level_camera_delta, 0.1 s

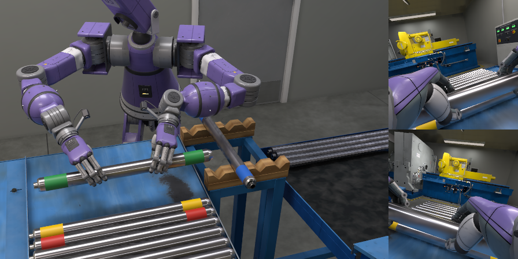R -250 788 1078, 54 83 -17, 26 -36 -90, 28, tips 14 24 124, 22 68 126, 5 65 125, -12 64 122. L -105 786 1123, -31 85 -43, -27 36 90, 26, tips 14 -24 124, 21 -67 125, 4 -64 124, -12 -60 120. Base. Camera 1843, 1 50 86, 100 -2 0

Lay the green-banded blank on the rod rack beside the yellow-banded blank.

R497488503500500500485t505538485i499478493m500492496r500501500 L502491504500500500485t504464486i499521492m501507496r500502499 B515485511
